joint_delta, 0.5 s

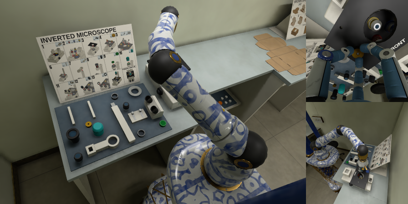R joints -38 65 -79 80 64 85 131, 602 -12 147, 0 1 -100, -98 -19 -1, 18, tips 0 -16 146, 18 5 146, -11 12 146. Torso joints 577. Base. Camera 11 409 754, 50 -37 -78, -44 -89 14

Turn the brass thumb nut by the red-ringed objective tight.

R500499498500499502506505t500496500i502502500m497501500 B500500500
